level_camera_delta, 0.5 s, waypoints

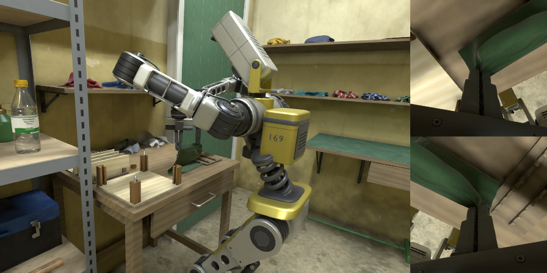R -19 258 1053, 0 100 0, -16 0 99, 2. L -99 259 944, 0 100 0, 99 0 15, 2. Base. Camera 1182, 1 22 98, 100 -6 0

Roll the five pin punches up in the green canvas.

R504502498500500500503 L504502498500500500502 B500500500
